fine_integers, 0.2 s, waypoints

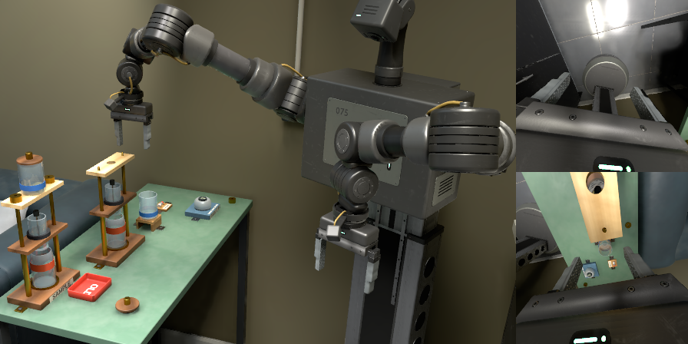R 313 -654 307, 1 0 -100, 45 -89 0, 76. L 364 130 234, 0 0 -100, 0 -100 0, 110. Base. Camera 1233 664 853, -69 -62 -37, -68 73 3
31341,-65357,30661,-30544,-7247,-100,7585,36396,12990,23443,31403,18,12,11000,0,0,0

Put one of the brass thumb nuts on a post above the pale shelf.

30381,-68535,26435,-30484,-7435,-38,4585,36448,12966,23398,31412,19,0,11000,2,0,1
